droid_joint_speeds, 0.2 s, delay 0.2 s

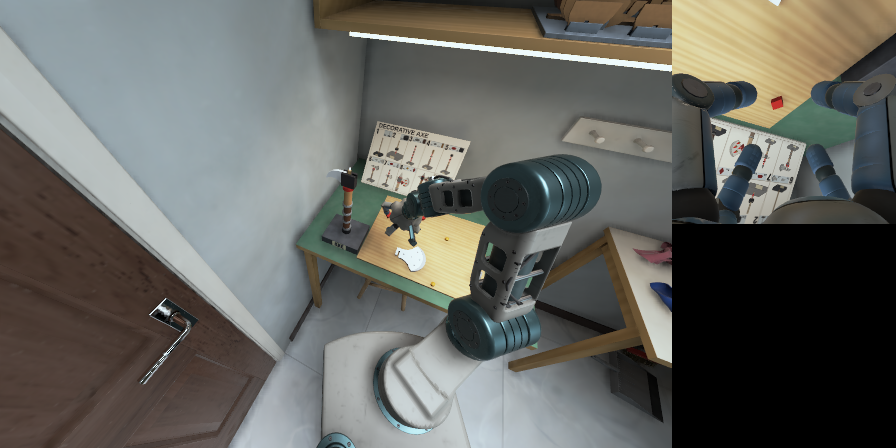R joints 56 -71 14 129 8 6 -38, 578 -71 129, 52 0 -85, 54 77 33, 74, tips 0 -46 157, 46 0 158, 0 47 157, -47 0 157. Torso joints 585. Base. Camera 17 163 772, 64 0 -77, 0 -100 0

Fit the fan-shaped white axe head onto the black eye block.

[0.01, 0.39, 0.17, -0.14, -0.18, 0.75, 0.44, 0.54, 0.000, 0.000, 0.000, 0.000, 0.000, 0.000, 0.000, 0.000, 0.000, 0.000, 0.000, 0.000, 0.000, 0.000, 0.000, 0.00]
